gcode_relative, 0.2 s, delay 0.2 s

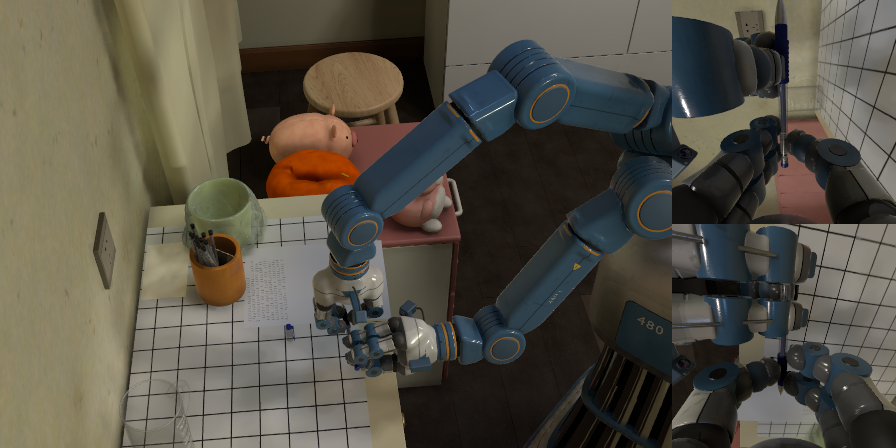R 564 -390 142, 6 -4 -100, 76 -64 7, 3, tips 0 -14 108, 15 12 110, -15 10 111. L 597 -332 131, 76 -65 0, 1 0 -100, 1, tips 0 12 115, 15 -11 121, -15 -12 121. Camera 1230 221 1248, -52 -48 -70, -66 75 -3

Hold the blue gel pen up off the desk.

T1 G91 G1 X0.0 Y0.0 Z0.0 A0.0 B0.0 C0.0 S21.9
T1 M100 (middle) 0.0 -2.3 -3.0
T2 G91 G1 X0.0 Y0.0 Z0.0 A0.0 B0.0 C0.0 S0.0
